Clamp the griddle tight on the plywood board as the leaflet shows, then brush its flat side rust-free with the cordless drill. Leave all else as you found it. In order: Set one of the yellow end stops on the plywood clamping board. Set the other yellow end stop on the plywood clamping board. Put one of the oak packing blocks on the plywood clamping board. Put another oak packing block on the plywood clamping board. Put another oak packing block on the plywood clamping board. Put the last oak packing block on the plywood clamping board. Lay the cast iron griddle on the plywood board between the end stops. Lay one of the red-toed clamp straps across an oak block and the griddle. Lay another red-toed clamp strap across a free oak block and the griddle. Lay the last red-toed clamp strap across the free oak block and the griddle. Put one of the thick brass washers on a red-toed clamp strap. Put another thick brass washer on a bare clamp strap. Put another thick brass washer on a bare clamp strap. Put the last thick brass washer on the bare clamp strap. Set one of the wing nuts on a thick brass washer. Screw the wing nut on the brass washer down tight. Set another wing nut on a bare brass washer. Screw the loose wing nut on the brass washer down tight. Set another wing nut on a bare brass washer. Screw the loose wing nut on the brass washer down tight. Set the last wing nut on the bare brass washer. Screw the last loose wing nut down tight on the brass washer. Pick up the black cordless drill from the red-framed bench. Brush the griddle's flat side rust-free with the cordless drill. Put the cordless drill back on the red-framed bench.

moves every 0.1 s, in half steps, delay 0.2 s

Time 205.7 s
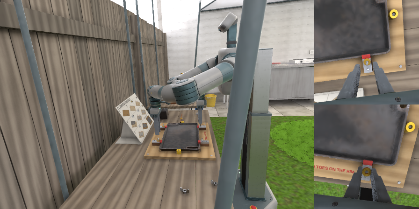C516 R569632570500600500518500598023e533570646 L492626523500600500482500402034e529546448

R504500501
R505504503
R507510503
R504512501
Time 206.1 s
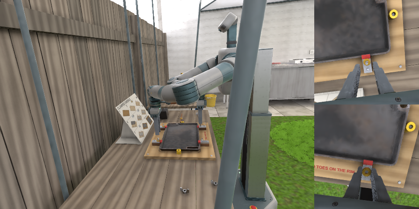C516 R570633570500600500518500598023e533570646 L492626523500600500482500402034e529546448

R502512502
R502512502
R502514502
R502514502
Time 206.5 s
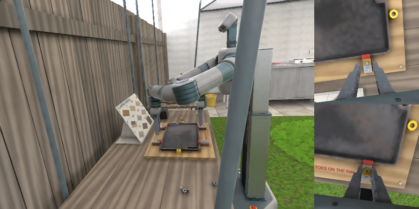C516 R570635570500600500518500598023e534572647 L492626523500600500482500402034e529546448

R502514502
R502514502
R502514502
R502514502
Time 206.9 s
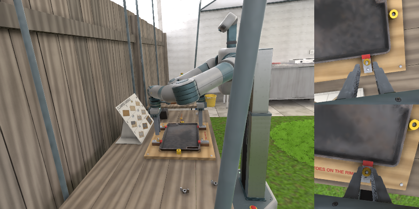C516 R570637570500600500518500598023e535573647 L492626523500600500482500402034e529546448

R502510502
hold
hold
hold
